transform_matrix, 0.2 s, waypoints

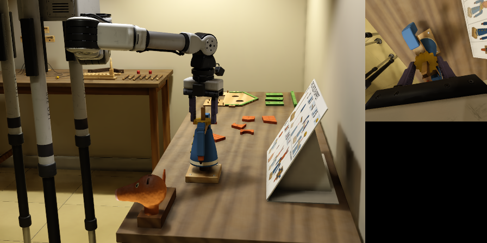R 617 -115 186, -1 0 -100, 97 -25 -1, 56. Base. Camera 845 -1643 594, -18 95 -26, 98 18 -2
matrix: 0.246 0.969 -0.011 0.617 0.969 -0.246 0.000 -0.115 -0.003 -0.011 -1.000 0.186; gripper: 0.056
base: 0.000 0.000 0.000

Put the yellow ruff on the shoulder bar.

matrix: 0.246 0.969 -0.012 0.618 0.969 -0.246 0.001 -0.115 -0.002 -0.012 -1.000 0.186; gripper: 0.070
